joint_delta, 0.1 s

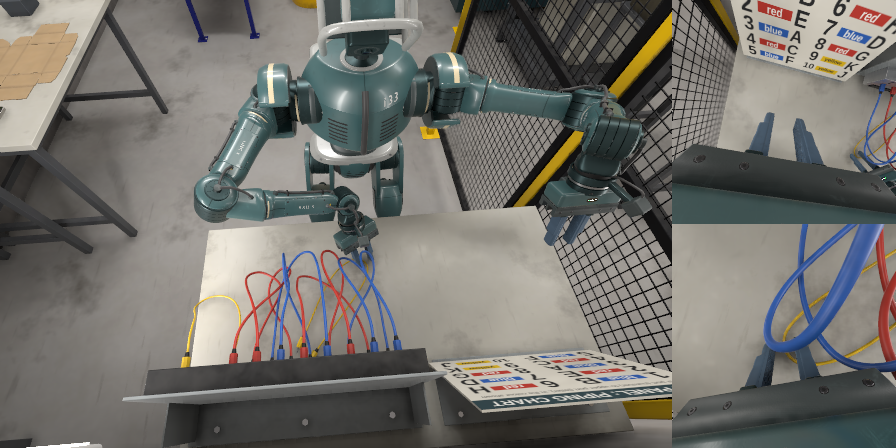R joints 93 24 -115 125 48 -63 85, 379 -10 15, 40 25 -88, 51 -86 0, 28. L joints 104 65 -73 101 89 -101 36, 480 350 297, 36 0 -93, 2 -100 0, 28. Torso joints 379. Base. Camera 751 -95 887, -49 1 -87, 6 100 -2

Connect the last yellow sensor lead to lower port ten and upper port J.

R497498496490497508497499 L499499499498499501499500 B500500500
